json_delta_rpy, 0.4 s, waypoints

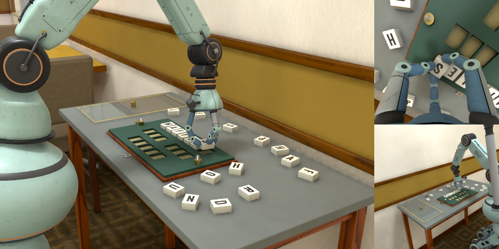R 389 -195 47, -13 -17 -98, 22 95 -20, 25, tips 0 -11 139, 25 5 145, -25 6 145. Base. Camera -435 -941 498, 66 67 -34, 71 -71 0

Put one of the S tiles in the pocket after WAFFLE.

{"arm": {"position": {"x": -0.5, "y": 0.0, "z": -1.4}, "rotation": {"roll": 0.1, "pitch": 0.7, "yaw": 0.3}, "grip": 0.07, "thumb": {"thumb_x": 0.0, "thumb_y": 12.9, "thumb_z": -8.3}, "index": {"index_x": -40.2, "index_y": -14.2, "index_z": -28.0}, "middle": {"middle_x": 40.0, "middle_y": -13.7, "middle_z": -27.0}}, "base": {"forward": 0.0, "left": 0.1, "turn_left": 0.0}}
